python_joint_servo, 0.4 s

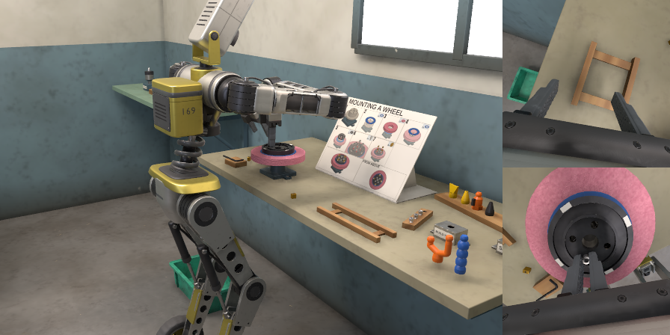R joints 82 16 -86 119 -96 96 123, 298 -3 119, 1 0 -100, -36 -93 0, 10. L joints 81 69 -97 133 -132 73 77, 417 253 94, 50 5 -87, 9 -100 0, 82. Torso joints 410. Base. Camera -749 -1562 619, 50 81 -30, 85 -52 0
right.servo_j([1.427, 0.285, -1.500, 2.081, -1.682, 1.667, 2.150])
right.gripper.move(0.010)
left.servo_j([1.421, 1.199, -1.685, 2.313, -2.301, 1.274, 1.342])
left.gripper.move(0.082)
torso.move(0.410)
base.move(0.000, 0.000, 0.000)

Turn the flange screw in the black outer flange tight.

right.servo_j([1.398, 0.278, -1.472, 2.079, -1.695, 1.702, 2.906])
right.gripper.move(0.000)
left.servo_j([1.421, 1.200, -1.686, 2.314, -2.302, 1.274, 1.342])
